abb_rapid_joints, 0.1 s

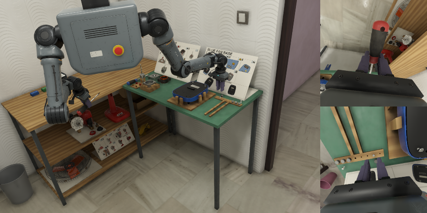R joints 18 17 49 61 37 -85 -33, 336 -662 82, -1 1 -100, 83 56 0, 22. L joints -32 4 7 126 -43 -68 -4, 311 224 143, 37 -11 -92, 67 72 18, 27. Torso joints 604. Base. Camera -1210 -113 933, 86 -7 -51, -14 -98 -11
T_ROB_R: MoveAbsJ [18.2,17.1,49.3,60.8,37.3,-84.9,-32.9], vmax, fine, tool0;
T_ROB_R: g_MoveTo 21.9;
T_ROB_L: MoveAbsJ [-31.5,4.1,7.3,126.3,-42.7,-68.1,-4.5], vmax, fine, tool0;
T_ROB_L: g_MoveTo 26.6;
Set_torso [603.8];
Set_base [0.0,0.0,0.0];

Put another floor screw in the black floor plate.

T_ROB_R: MoveAbsJ [20.3,16.8,53.3,55.2,33.7,-78.7,-33.2], vmax, fine, tool0;
T_ROB_L: MoveAbsJ [-31.5,4.2,7.2,126.4,-42.6,-68.1,-4.5], vmax, fine, tool0;
T_ROB_L: g_MoveTo 0.0;
Set_base [-0.1,0.1,0.0];
